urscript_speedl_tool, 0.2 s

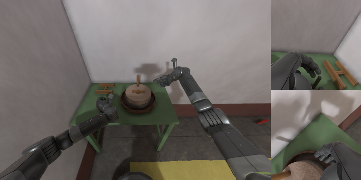R 179 446 619, -82 52 24, 55 60 58, 76, tips 15 1 124, 21 92 126, 4 92 125, -13 92 122, -27 93 108. L -220 529 496, 5 47 88, 99 7 -10, 28, tips 15 -25 124, 24 -68 125, 6 -68 125, -10 -40 66, -21 -39 60. Base. Camera 656, 1 66 75, 100 -1 0

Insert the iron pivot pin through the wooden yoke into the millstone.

speedl(in_tool([0.000, 0.000, 0.000, 0.00, 0.00, 0.00]), a=5) # right
rq_move(53) # right
set_thumb([0.000, 0.000, 0.000]) # right
set_index([0.000, 0.000, 0.000]) # right
set_middle([0.000, 0.000, 0.000]) # right
set_ring([0.000, 0.000, 0.000]) # right
set_little([0.000, 0.000, 0.000]) # right
speedl(in_tool([-0.041, -0.062, -0.010, 0.19, 0.20, -0.30]), a=5) # left
rq_move(181) # left
set_thumb([0.000, 0.000, 0.000]) # left
set_index([0.000, 0.000, 0.000]) # left
set_middle([0.000, 0.000, 0.000]) # left
set_ring([0.000, 0.000, 0.000]) # left
set_little([0.000, 0.000, 0.000]) # left
set_base([0.000, 0.000, 0.00])
